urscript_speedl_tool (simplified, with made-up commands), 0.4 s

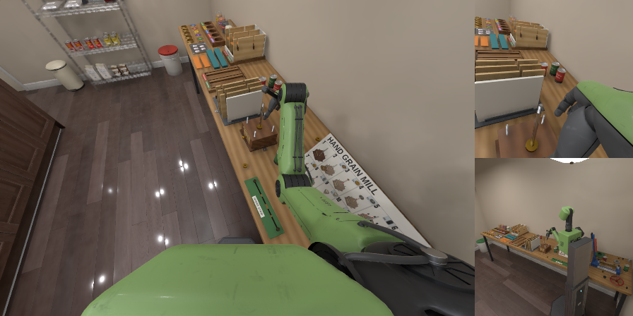R 138 482 550, -30 94 15, 39 -2 92, 48, tips 15 4 124, 15 92 125, 6 44 74, -10 40 66. Base. Head 0 58. Camera 734, 0 85 53, 100 0 0

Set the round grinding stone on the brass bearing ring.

speedl(in_tool([-0.137, -0.187, 0.051, 0.04, -0.29, -0.25]), a=5)
rq_move(176)
set_thumb([0.000, 0.025, 0.001])
set_index([0.000, -0.025, 0.001])
set_middle([0.000, 0.000, 0.000])
set_ring([0.000, 0.000, 0.000])
set_base([0.000, 0.000, 0.000])
set_head([0.00, 0.00])
